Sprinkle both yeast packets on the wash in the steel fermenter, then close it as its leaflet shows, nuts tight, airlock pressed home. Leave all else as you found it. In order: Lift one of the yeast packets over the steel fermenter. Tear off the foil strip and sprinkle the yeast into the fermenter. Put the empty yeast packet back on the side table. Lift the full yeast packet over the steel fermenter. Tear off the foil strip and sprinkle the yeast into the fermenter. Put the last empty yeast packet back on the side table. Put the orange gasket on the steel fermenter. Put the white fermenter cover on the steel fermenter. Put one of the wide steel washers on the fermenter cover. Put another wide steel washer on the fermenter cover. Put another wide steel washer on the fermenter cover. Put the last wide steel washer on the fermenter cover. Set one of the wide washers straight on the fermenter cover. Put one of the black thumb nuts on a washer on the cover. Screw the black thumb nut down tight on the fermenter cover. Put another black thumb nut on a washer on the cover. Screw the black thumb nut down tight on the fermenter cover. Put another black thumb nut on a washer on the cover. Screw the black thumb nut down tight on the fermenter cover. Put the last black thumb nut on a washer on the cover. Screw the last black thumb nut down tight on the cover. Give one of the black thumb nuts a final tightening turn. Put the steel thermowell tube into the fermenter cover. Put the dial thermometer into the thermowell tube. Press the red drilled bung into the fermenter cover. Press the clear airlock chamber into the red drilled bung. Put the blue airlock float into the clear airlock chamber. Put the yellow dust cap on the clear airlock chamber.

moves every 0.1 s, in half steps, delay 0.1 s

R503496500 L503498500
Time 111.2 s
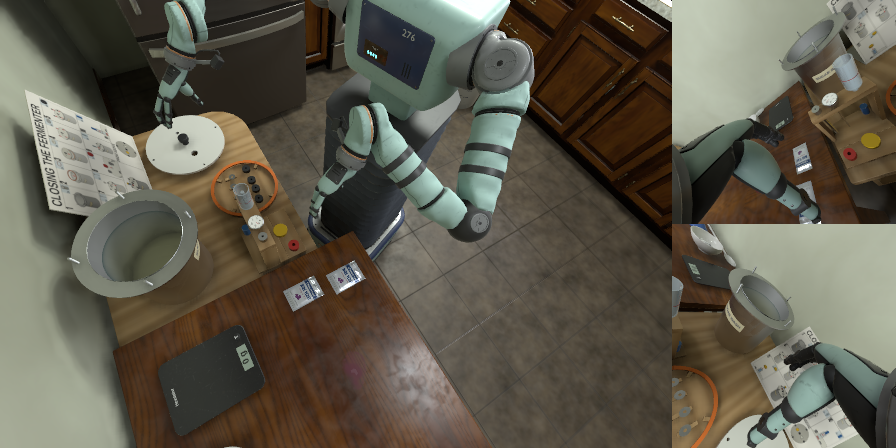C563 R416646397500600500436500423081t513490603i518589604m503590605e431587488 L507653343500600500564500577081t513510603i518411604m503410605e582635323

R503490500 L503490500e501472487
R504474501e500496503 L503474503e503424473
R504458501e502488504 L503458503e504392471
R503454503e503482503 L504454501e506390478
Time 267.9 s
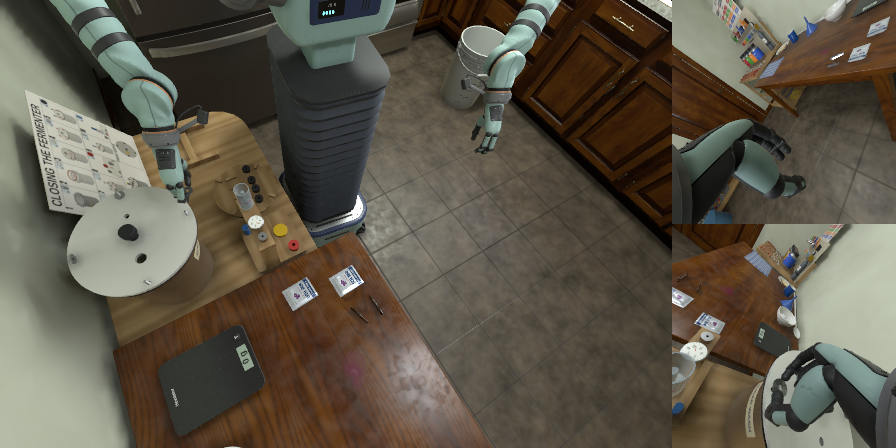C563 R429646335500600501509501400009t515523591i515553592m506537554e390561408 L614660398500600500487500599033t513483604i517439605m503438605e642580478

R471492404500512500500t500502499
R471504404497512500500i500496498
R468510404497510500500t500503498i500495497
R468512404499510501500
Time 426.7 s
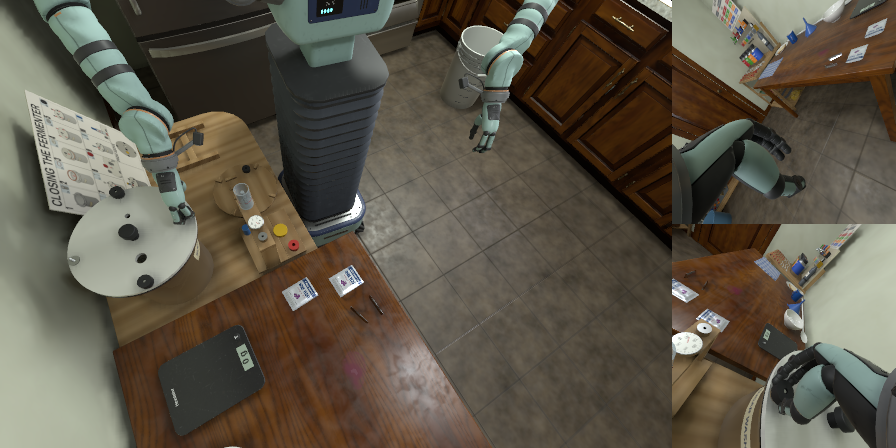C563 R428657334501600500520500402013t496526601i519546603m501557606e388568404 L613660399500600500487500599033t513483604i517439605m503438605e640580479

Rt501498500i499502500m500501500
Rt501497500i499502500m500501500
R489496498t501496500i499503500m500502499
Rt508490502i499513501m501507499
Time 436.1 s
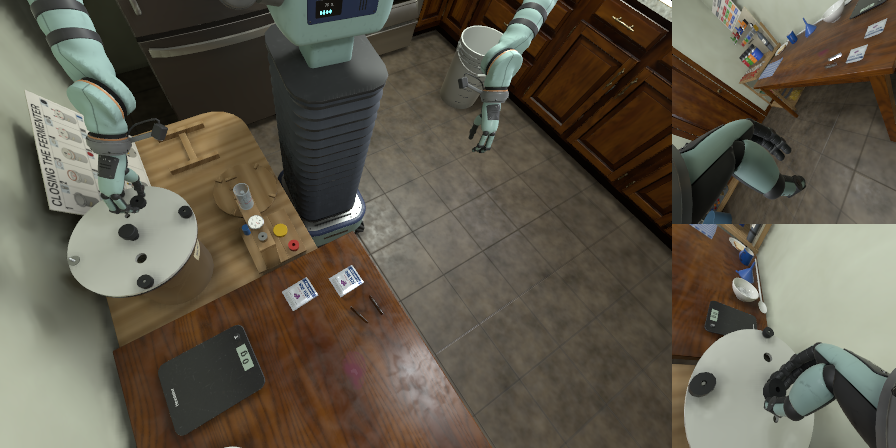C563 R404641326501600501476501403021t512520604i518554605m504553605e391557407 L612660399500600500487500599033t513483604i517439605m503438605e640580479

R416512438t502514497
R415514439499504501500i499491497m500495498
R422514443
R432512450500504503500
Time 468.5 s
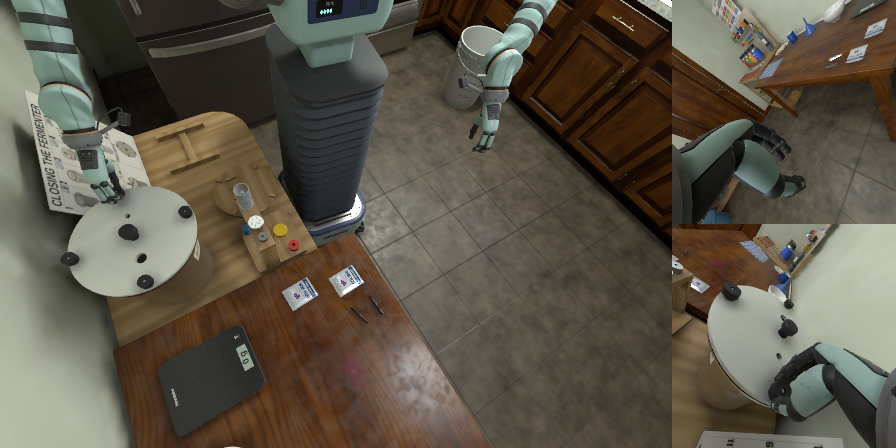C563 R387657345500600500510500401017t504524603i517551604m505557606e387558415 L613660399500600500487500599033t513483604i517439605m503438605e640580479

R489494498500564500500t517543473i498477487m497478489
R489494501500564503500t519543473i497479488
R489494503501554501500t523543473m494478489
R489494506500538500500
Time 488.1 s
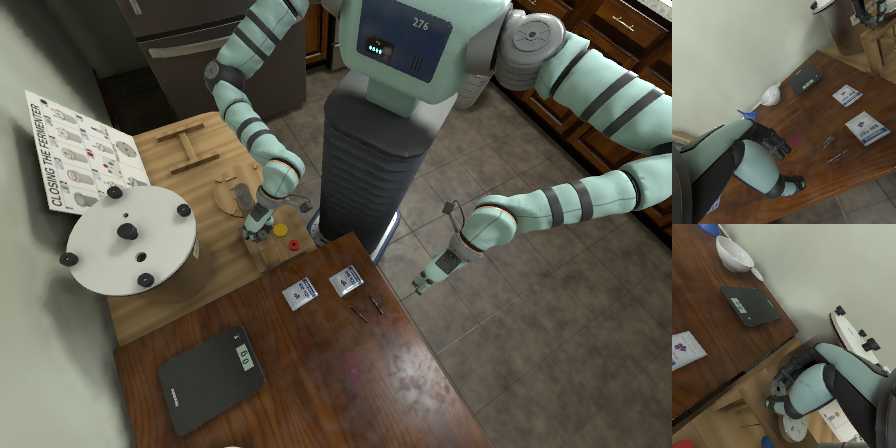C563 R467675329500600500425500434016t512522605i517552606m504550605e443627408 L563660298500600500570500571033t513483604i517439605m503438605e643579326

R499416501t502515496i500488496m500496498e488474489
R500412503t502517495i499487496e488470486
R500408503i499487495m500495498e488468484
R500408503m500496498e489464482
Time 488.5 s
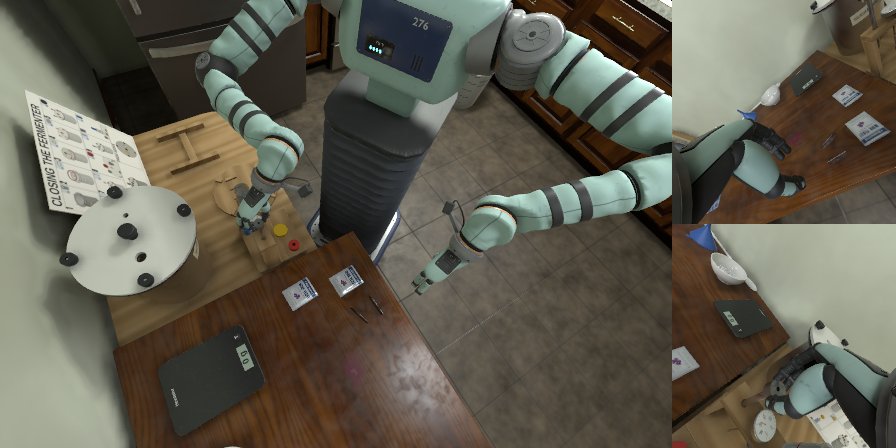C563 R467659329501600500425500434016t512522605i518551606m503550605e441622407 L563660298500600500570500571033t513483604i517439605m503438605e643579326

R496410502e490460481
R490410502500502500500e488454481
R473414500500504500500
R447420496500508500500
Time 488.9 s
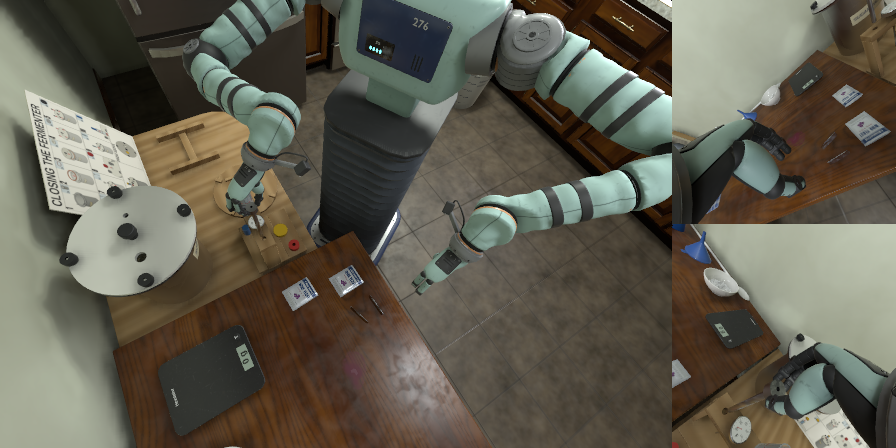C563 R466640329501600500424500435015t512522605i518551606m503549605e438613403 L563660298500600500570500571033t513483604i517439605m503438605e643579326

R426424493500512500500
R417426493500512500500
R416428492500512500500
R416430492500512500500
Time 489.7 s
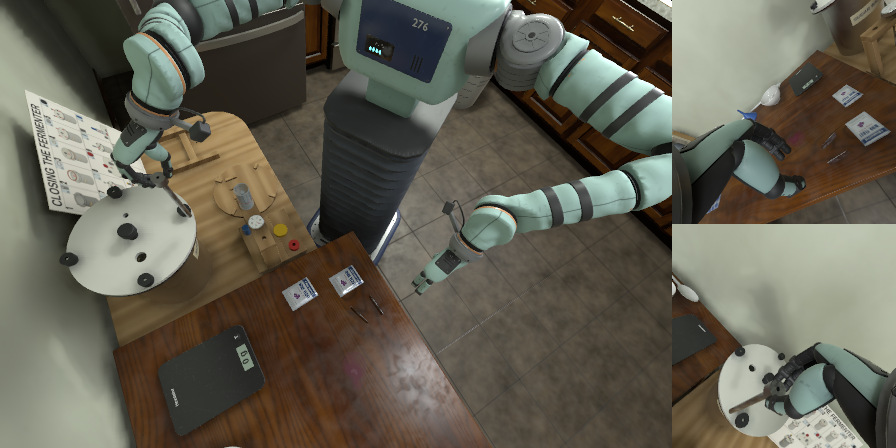C563 R430610325500600500414501449015t512522605i518551606m503549605e431594405 L563660298500600500570500571033t513483604i517439605m503438605e643580326

R395488516499516501500
R393504520499516501500
R399512522499516501500
R412514520499514501500
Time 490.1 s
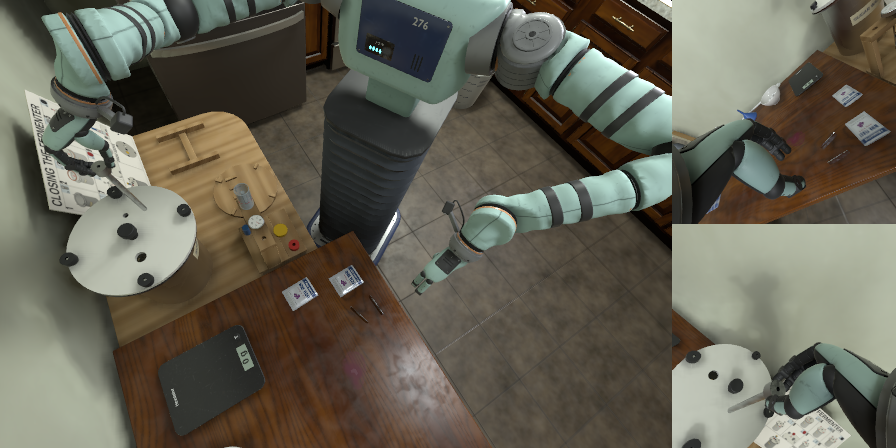C563 R407609328501600500408501460015t512522605i518551606m503549605e429592408 L563660299500600500570500571033t513483604i517439605m503438605e643579326

R431512516500512503500
R451508513500508503500t503518494m501497499
R474504509499504501500
hold
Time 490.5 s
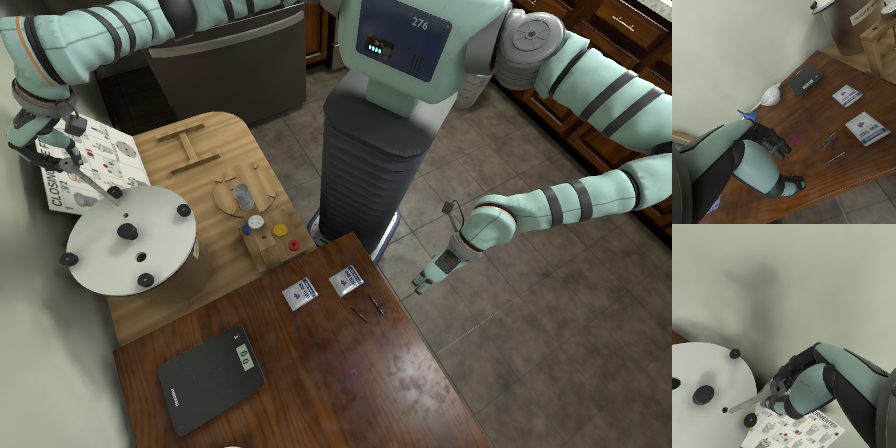C563 R392612331501600500405501467015t512523604i518551606m504550605e428591409 L562660298500600500570500571033t513483604i517439605m503438605e643579326

R500496503
hold
hold
hold
hold
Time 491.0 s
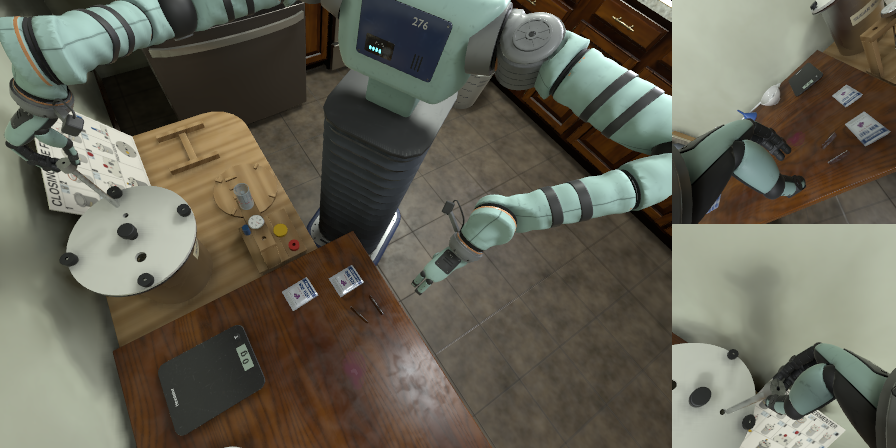C563 R392612331500600500405500468015t512523604i518552606m504550605e428591409 L563660299500600500570500571033t513483604i517439605m503438605e643579326

hold
hold
hold
R503496503
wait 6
R500514503
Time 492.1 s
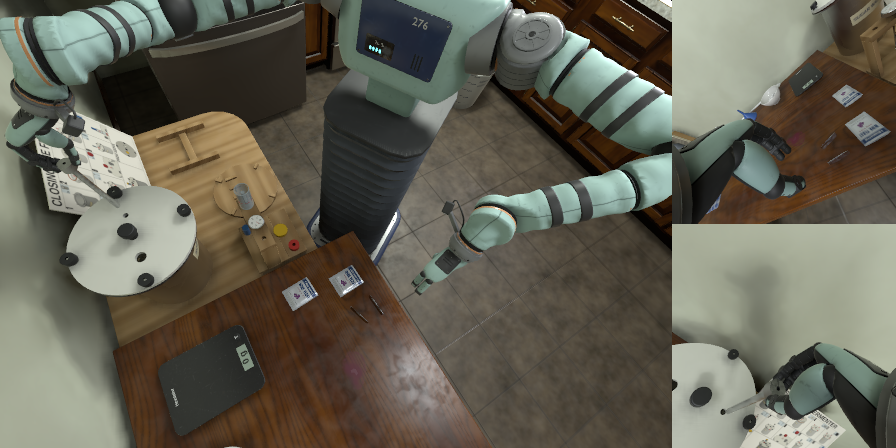C563 R392612331500600500405500468015t512523604i518552606m504550605e428591409 L562660298500600500570500571033t513483604i517439605m503438605e643579326

R497530503499500501500
R497534503
R499528504499500501500
R500522503
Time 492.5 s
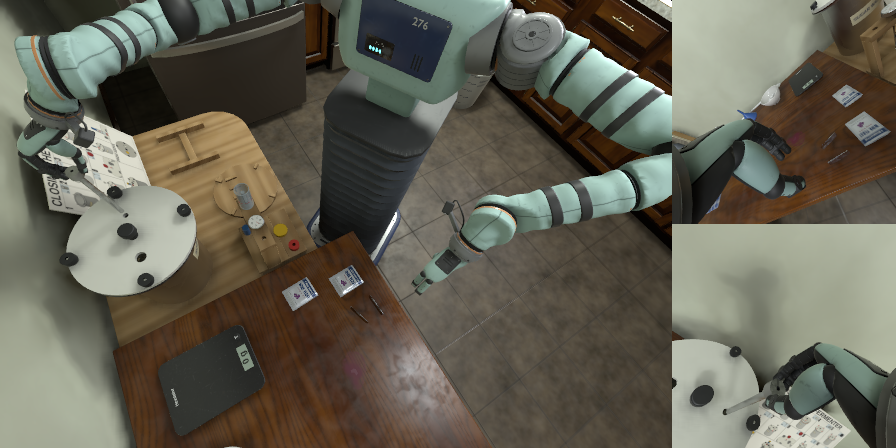C563 R392618331499600499405499468015t512523604i518552606m504550605e428594410 L562660298500600500570500571033t513483604i517439605m503438605e643579326

R500516503
R503512503t504517495i498486495
R503508503
hold
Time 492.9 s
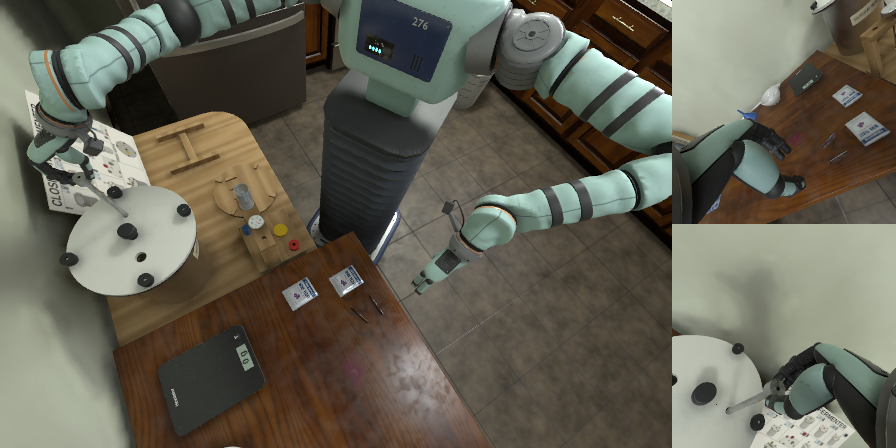C563 R392623331499600499405499468015t513523604i517552606m504550605e428597411 L562660299500600500570500571033t513483604i517439605m503438605e643579326

hold
hold
R500512503
R500530503t500517495m500498499
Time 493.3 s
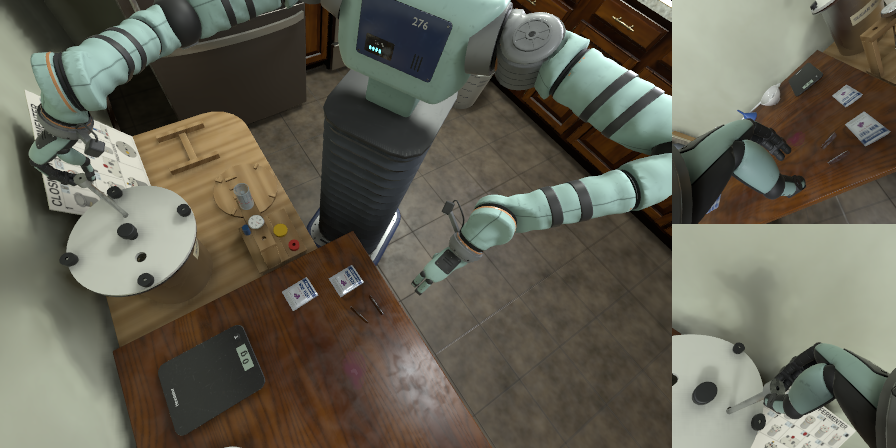C563 R392623331499600499405499468015t515523604i516552606m504549605e428597411 L563660298500600500570500571033t513483604i517439605m503438605e643579326

R503548503
R503564503
R500574503
R500580503
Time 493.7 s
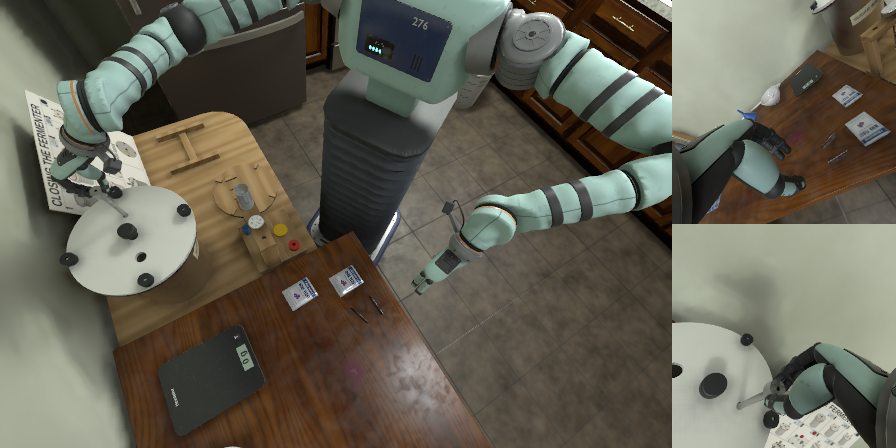C563 R392636331499600499405499468015t514523604i516552606m504550605e429602412 L563660299500600500570500571033t513483604i517439605m503438605e643579326

R500574503
R503560503
R502542504
R502530504
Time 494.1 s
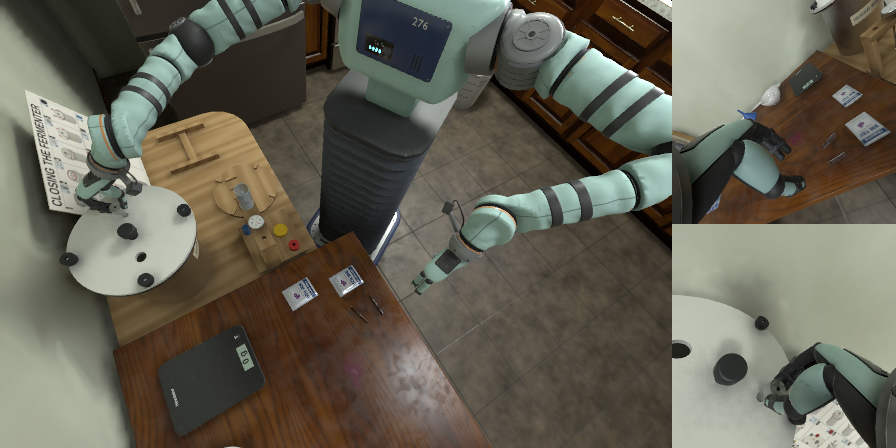C563 R392652331499600499405499468015t513523604i516552606m504550605e431609413 L562660298500600500570500571033t513483604i517439605m503438605e643579326

R500522503
R501516501t500517495
hold
R500500503
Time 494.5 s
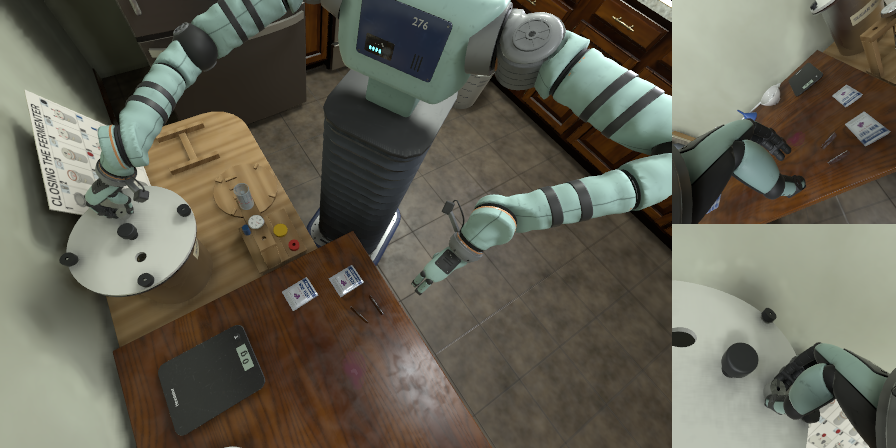C563 R392657331499600499405499468015t513523604i516552606m504550605e432612413 L563660299500600500570500571033t513483604i517439605m503438605e643579326

hold
hold
R500498503t501513496i500489496
R501496501t500504499i500496499m500499500
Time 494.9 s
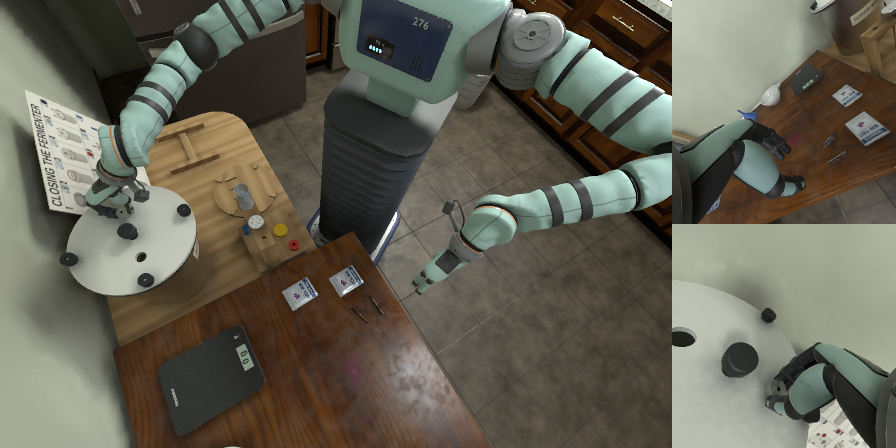C563 R392657331499600499405499468015t512523604i516552606m504550605e432612413 L563660299500600500570500571033t513483604i517439605m503438605e643579326

Rt500499500i500501500m500501500
R500494503t500499500
Rt500499500i500502500m500502500
R500490503t500498500i500502500m500503500
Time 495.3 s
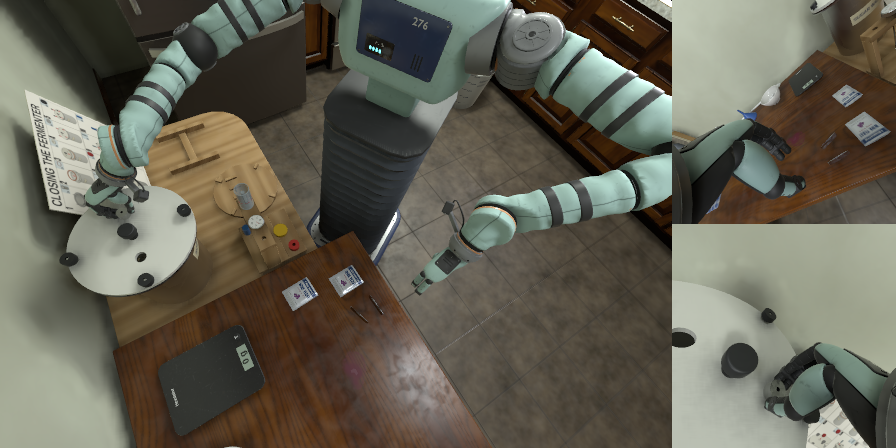C563 R392657331499600499405499468020t512520604i517554606m504552605e432612413 L562660298500600500570500571033t513483604i517439605m503438605e643579326

R503476503t500495500i500507500m500507500
R509464502t501490500i500512499m500512500e492484500
R530462503500498500500t501486500i501516499m500516500
R557466505500492500500t501486500i501515499m500516500
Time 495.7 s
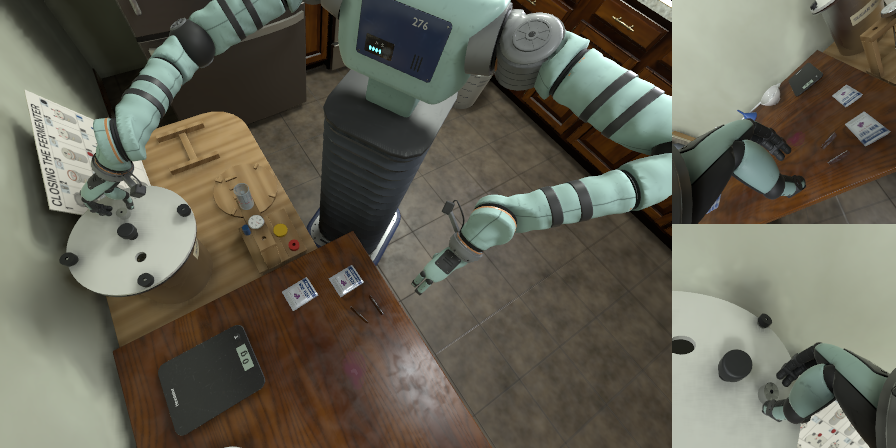C563 R395651331499600499406499467040t512512605i517565605m504563605e430610414 L562660299500600500570500571033t513483604i517439605m503438605e643580326

R583472507500488500500t500492500i501510500m500511500
R601478507501488499500m500506500
R608482508501486499500
R608482508501486499500
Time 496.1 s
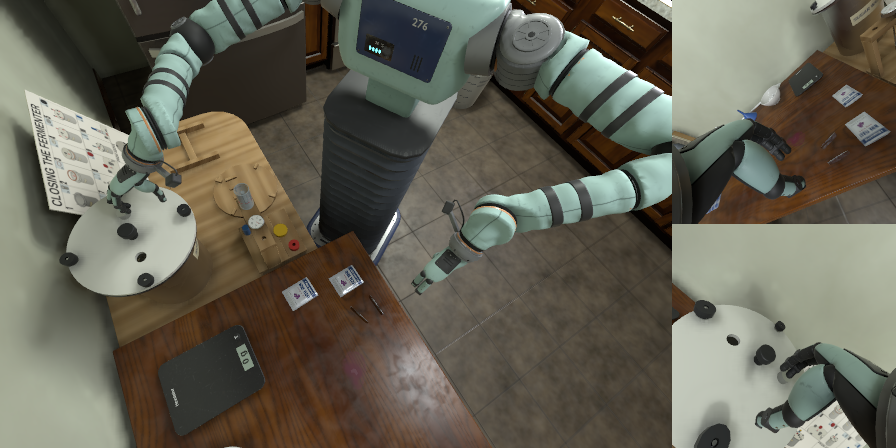C563 R412646332499600499409498460058t512504605i518575605m504574605e430612417 L563660299500600500570500571033t513483604i517439605m503438605e643579326

R608492508501484499500
R608504508501480499500e511514491
R604520513501478499500
R599538516503476497500
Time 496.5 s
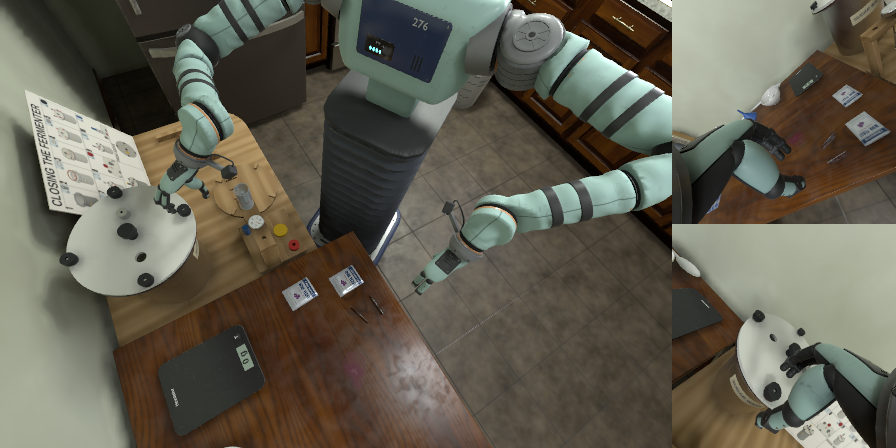C563 R438647334499600499416498446058t512504605i518575605m504574605e432616417 L563660298500600500570500571033t513483604i517439605m503438605e643579326

R590556516503474497500
R580564516501472499500
R569564516501474499500
R556556515501478499500
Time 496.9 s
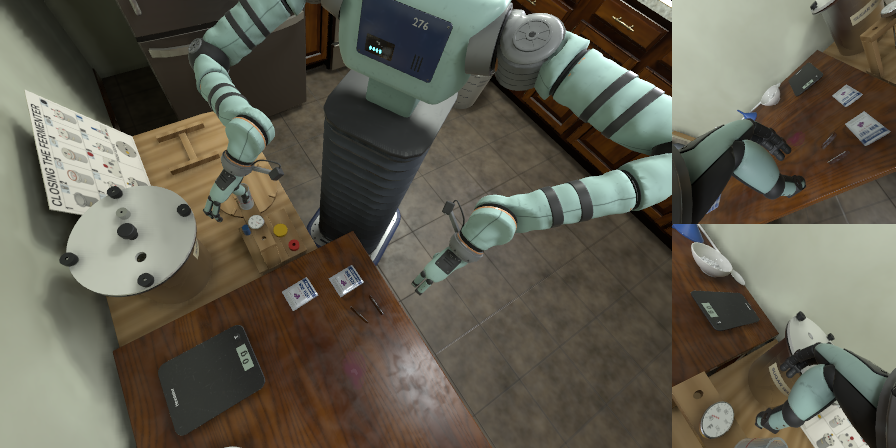C563 R454659337499600500427500432058t512504605i518575605m504574605e435623418 L563660298500600500570500571033t513483604i517439605m503438605e643579326

R540542512500484500500
R526526507500488500500
R514512505
hold
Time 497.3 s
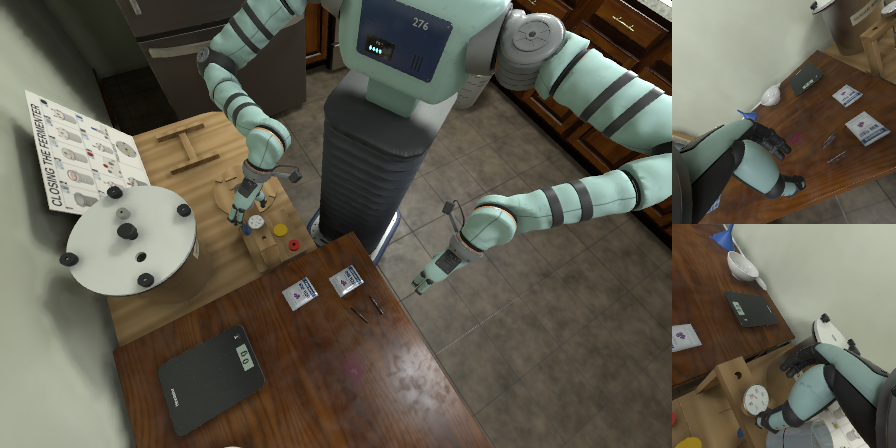C563 R462668339499600501435500424058t512504605i518575605m504574605e438628420 L563660298500600500570500571033t513483604i517439605m503438605e643579326

hold
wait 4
R497498503
hold
hold
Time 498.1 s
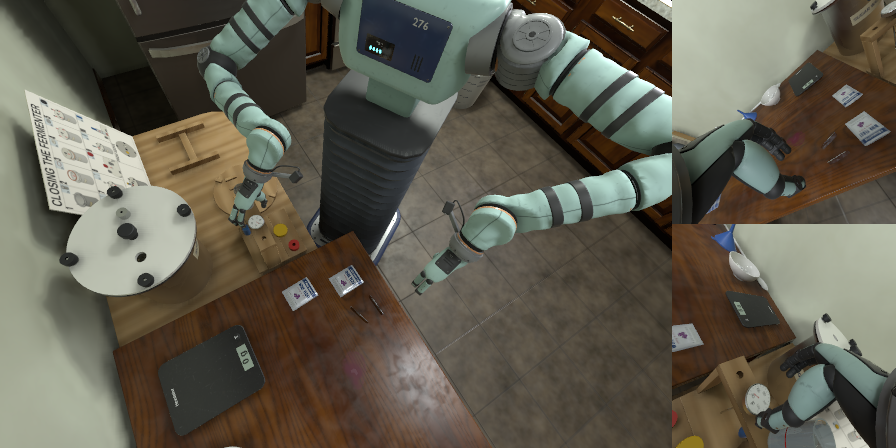C563 R462668339500600501435500424058t512504605i518575605m504574605e438628420 L563660298500600500570500571033t513483604i517439605m503438605e643579326

hold
R500512503
R499528504499500499500
R499536504
R500536506
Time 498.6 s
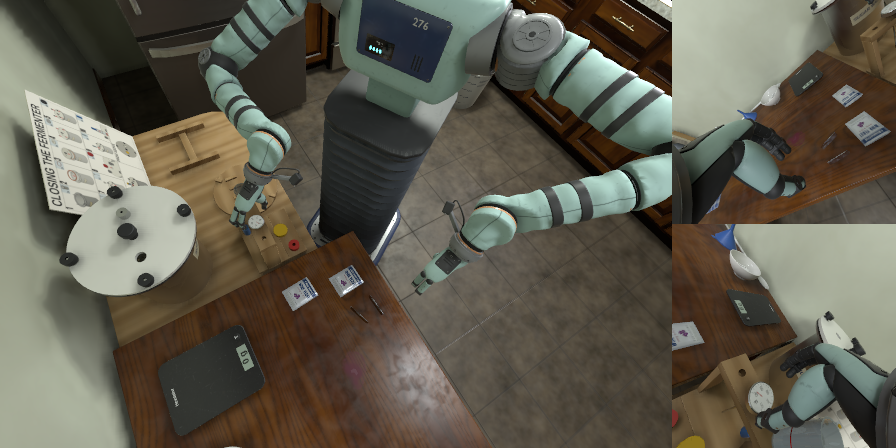C563 R462671339500600500435500424058t512504605i518575605m504574605e438629421 L563660298500600500570500571033t513483604i517439605m503438605e643579326

R500530503
R500524503
R500514503
R500502503
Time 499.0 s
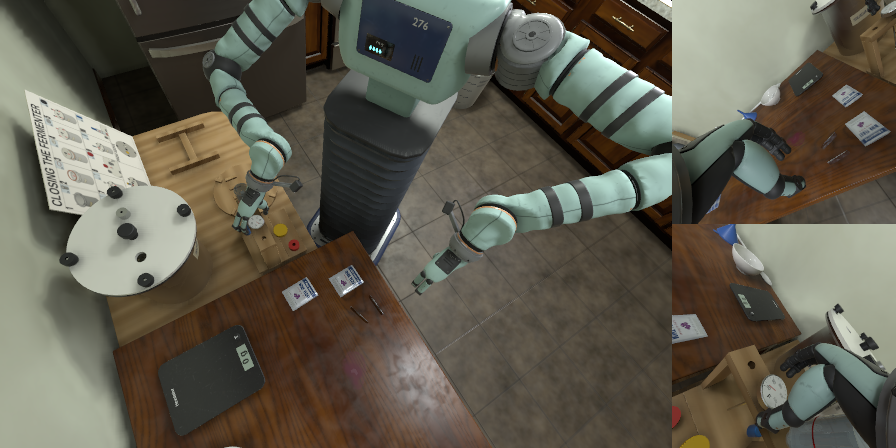C563 R462678339500600500435500424058t512504605i518575605m504574605e440632422 L563660298500600500570500571033t513483604i517439605m503438605e643579326

hold
hold
Rt500503500i500498500m500497500
Rt500505500i500495500m500495500
Rm500495500
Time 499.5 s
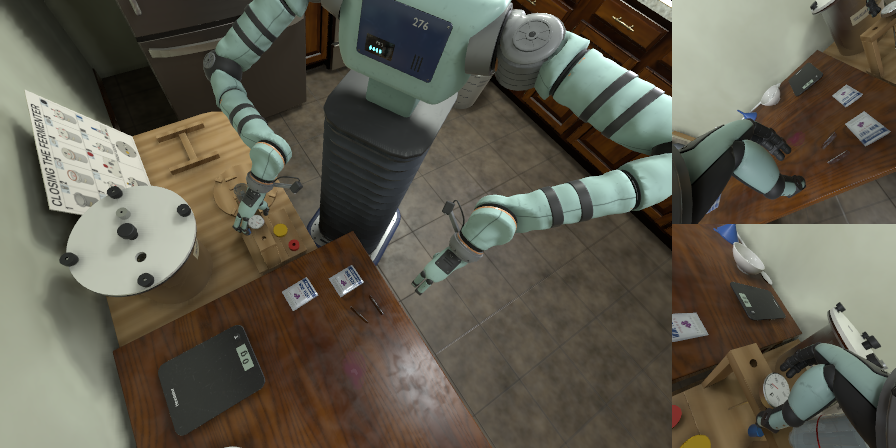C563 R462679339500600500435500424056t512505605i518574605m504573605e440632423 L563660298500600500570500571033t513483604i517439605m503438605e643579326

Rt500504500i500495500m500495500
Rt500504500i500495500m500495500
Rt500504500i500495500m500495500
Rt500504500i500495500m500495500
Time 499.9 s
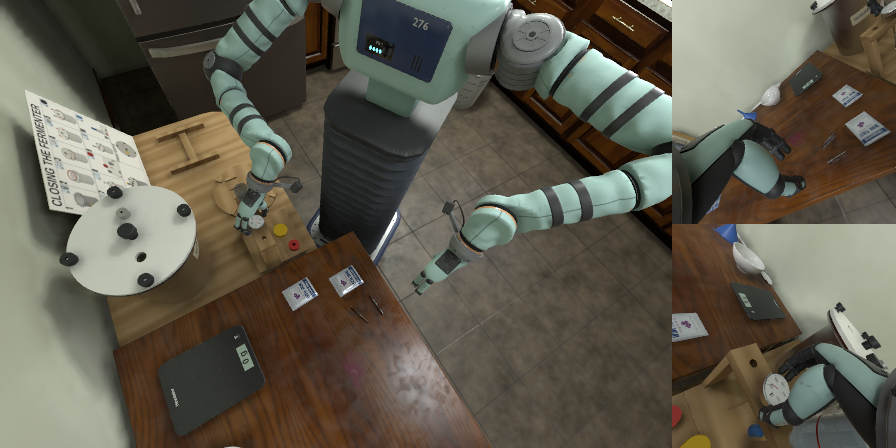C563 R462679339500600500435500424043t513510605i518567605m504566605e440632423 L563660298500600500570500571033t513483604i517439605m503438605e643579326

Rt500504500i500495500m500495500
Rt500504500i500495500m500495500
Rt500500499i500499500m500499500
Rt501507499i500497499m500499499
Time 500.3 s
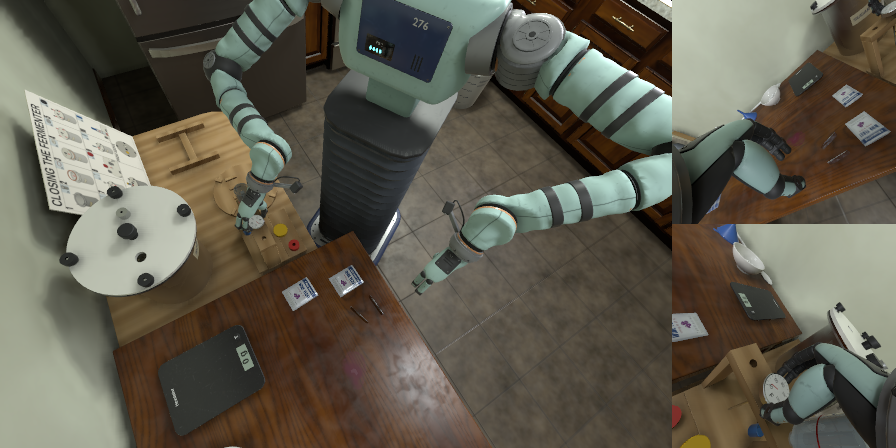C563 R462679339500600500435500424038t513512605i518563606m504562606e440632422 L563660298500600500570500571033t513483604i517439605m503438605e643579326

Rt501513498i500493499m500497499
R500494503t501518497i500490498m500495498
R500480503t501516497e491488495
R499462501t501516497i499488497m500493498
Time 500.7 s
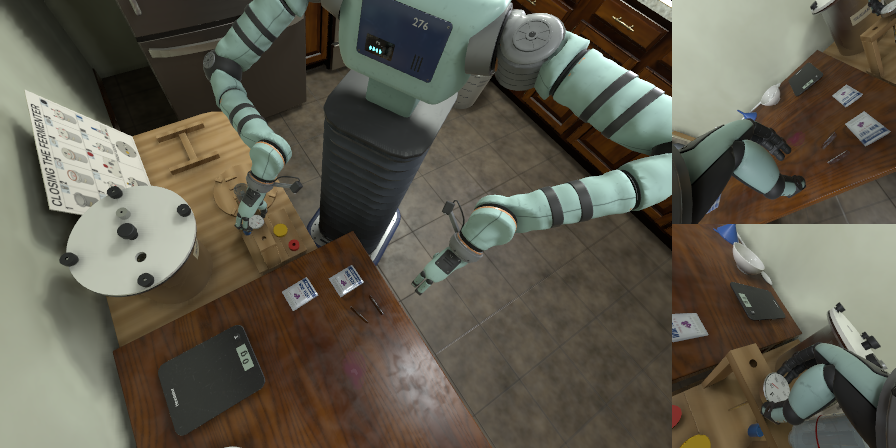C563 R462678339500600500435500424036t513514604i518563605m503562605e440632423 L563660298500600500570500571033t513483604i517439605m503438605e643579326

R499440501
R501422501t501516497
R501414501
R500412503
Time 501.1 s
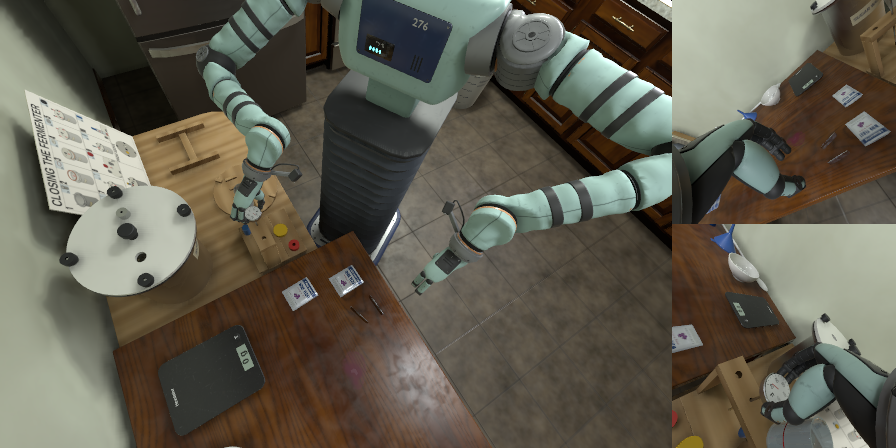C563 R462665339500600500435500424035t513514604i518562605m503562605e437628421 L563660298500600500570500571033t513483604i517439605m503438605e643579326

R500412503e483460480
R499410501
R496410502
R489412501
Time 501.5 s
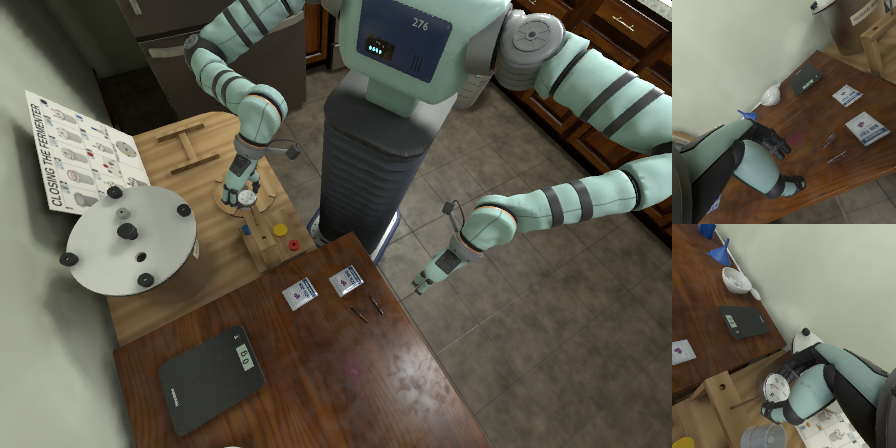C563 R461643339500600500435500424035t513514604i518562605m503562605e433617416 L563660298500600500570500571033t513483604i517439605m503438605e643579326

R470414495
R450416490
R437416489
R430418488
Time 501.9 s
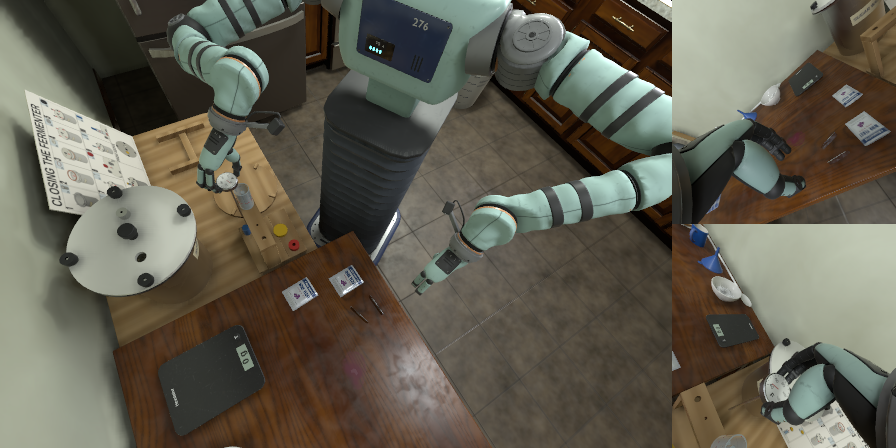C563 R452625337500600500435500424035t513514604i518562605m503562605e428606414 L563660298500600500570500571033t513483604i517439605m503438605e643579326

R426422487
R423424487
R416432489e496476499
R409444491
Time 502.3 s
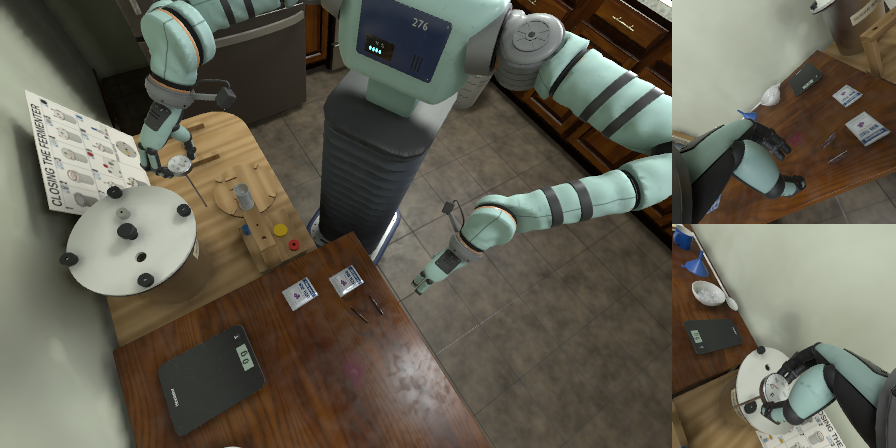C563 R434609333501600500435501424035t513514604i518562605m503562605e426597415 L563660298500600500570500571033t513483604i517439605m503438605e643579326

R405458492
R399468493499498501500
R396480496499496501500
R396490496
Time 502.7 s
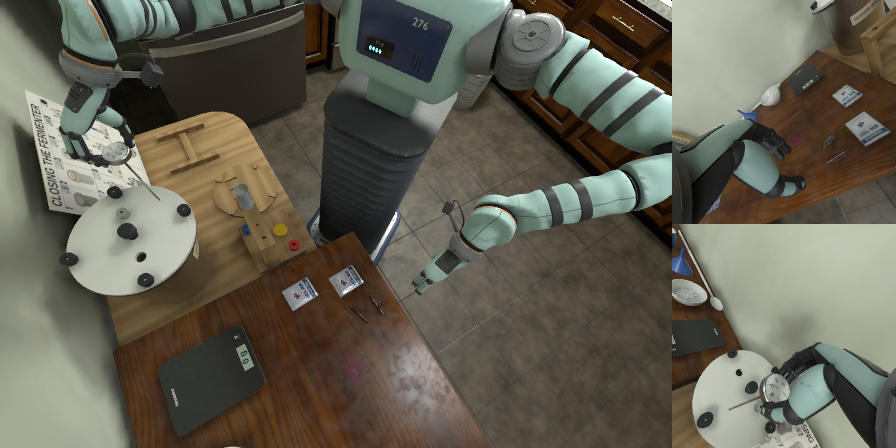C563 R415602331501600500436501423035t513514604i518562605m503562605e426594415 L563660298500600500570500571033t513483604i517439605m503438605e643579326

R406494497499498501500
R421494499
R442496499500498503500
R462498501
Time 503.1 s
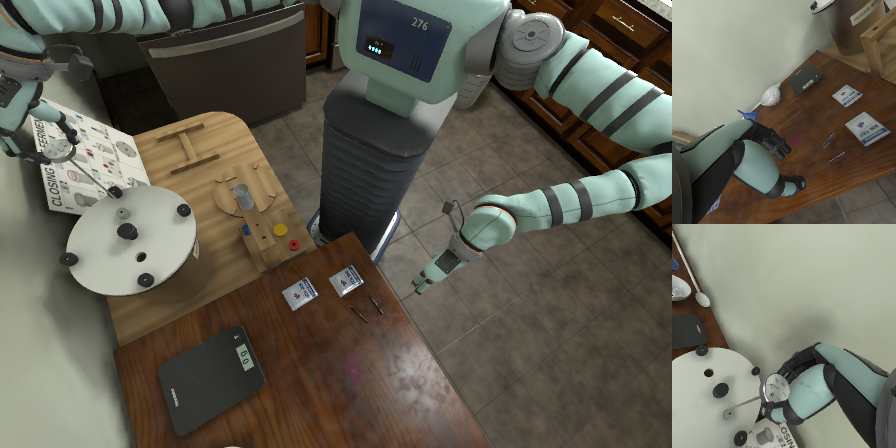C563 R396601330502600500438501422035t513514604i518562605m503562605e426591413 L562660299500600500570500571033t513483604i517439605m503438605e643579326

R482498502
hold
hold
R501498501
hold
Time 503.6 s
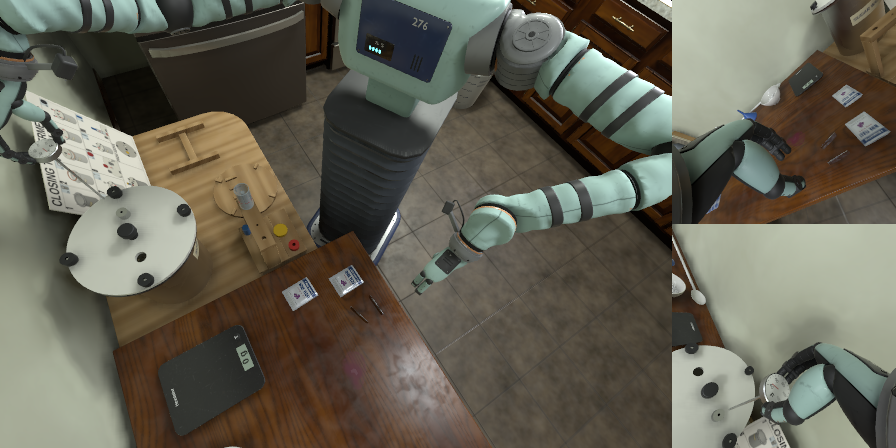C563 R392601330500600500438501422035t513514604i518562605m503562605e427590411 L563660299500600500570500571033t513483604i517439605m503438605e643579326

hold
Rt500517497i500489498m501494499
hold
hold
hold
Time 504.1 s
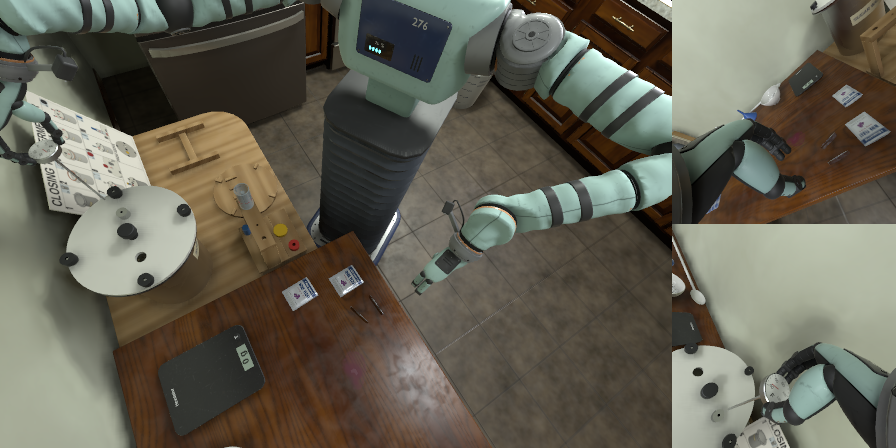C563 R392602330500600500438501422035t512514604i518562605m504562605e427590411 L562660299500600500570500571033t513483604i517439605m503438605e643579326

hold
R503496503
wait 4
Rt503517497
hold
hold
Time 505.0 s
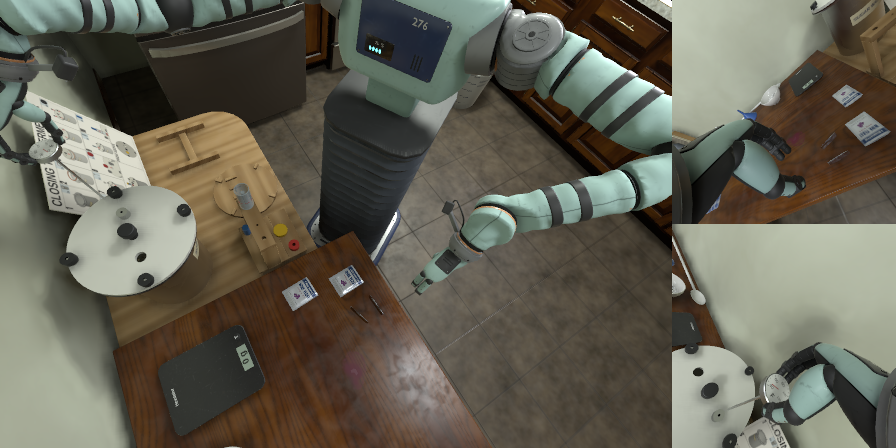C563 R392601330500600500438501422035t512514604i518562605m504562605e427590411 L562660299500600500570500571033t513483604i517439605m503438605e643579326

R502514504
R500532506
R499544507
R500548506499500501500
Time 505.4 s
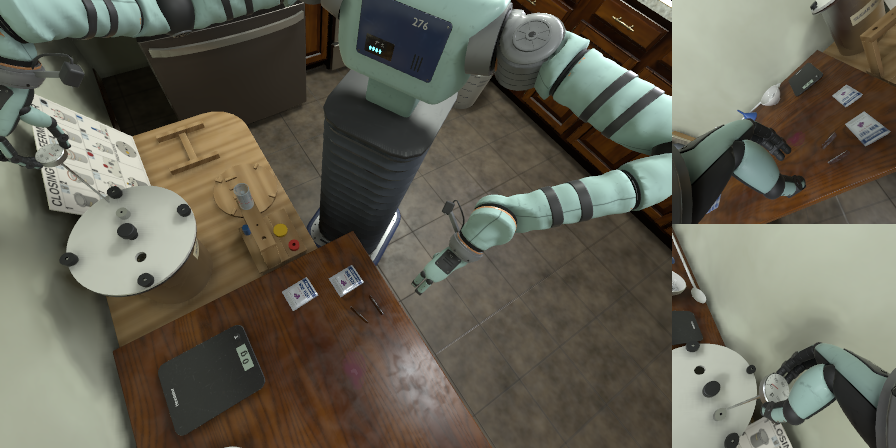C563 R392606330500600500438500422035t513514604i518562605m504562605e426594413 L563660298500600500570500571033t513483604i517439605m503438605e643579326

R502540504
R500528503
R500520503
R502514504
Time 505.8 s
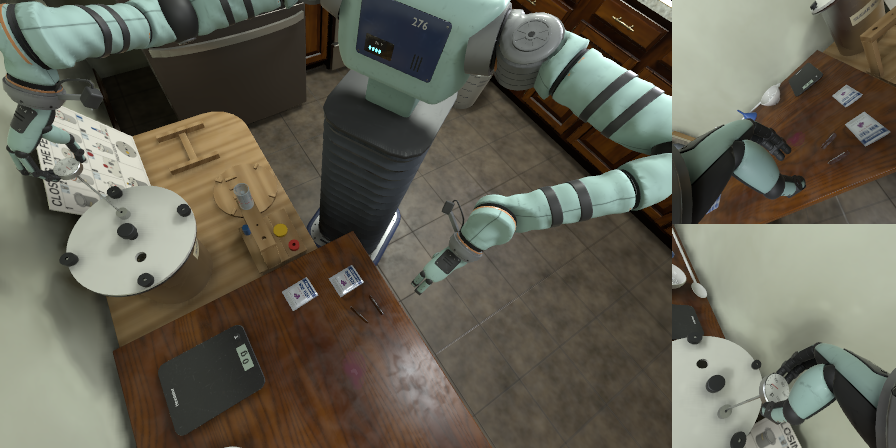C563 R392615331500600500438500422035t513514604i518562605m504562605e426598415 L562660299500600500570500571033t513483604i517439605m503438605e643579326

R503510503
R501506501
R500506503
hold
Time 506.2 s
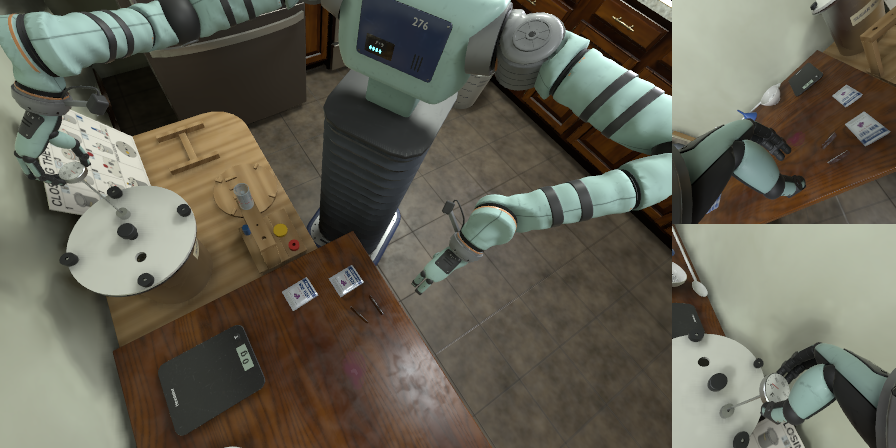C563 R392617331499600500438500422035t513514604i518562605m504562605e426599416 L563660299500600500570500571033t513483604i517439605m503438605e643579326

hold
hold
R499492501
R500476503
